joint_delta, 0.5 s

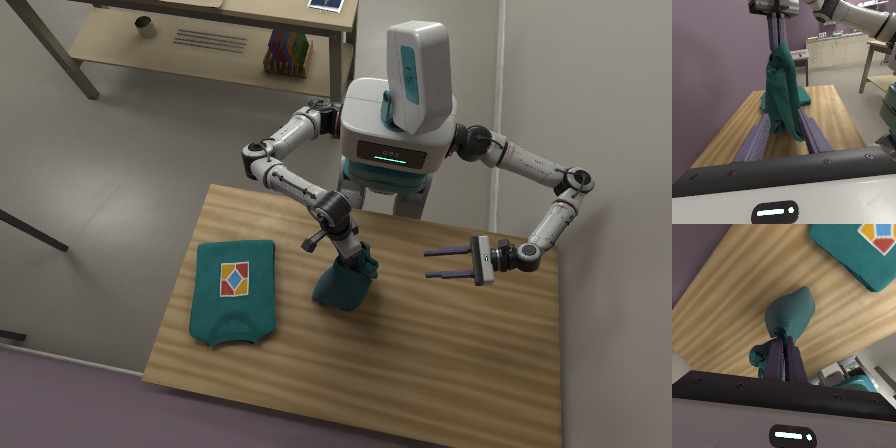R joints 115 21 -80 76 109 -103 107, 489 -66 340, 8 14 -99, -71 -68 -16, 5. L joints 74 80 -70 111 155 -52 -71, 439 165 290, 19 -94 -26, -98 -20 0, 51. Torso joints 322. Base. Camera 825 -18 1384, -38 -8 -92, -21 98 0

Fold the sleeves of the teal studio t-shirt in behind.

R508497489495509508518498 L498502502496507500496500 T501 B500500500
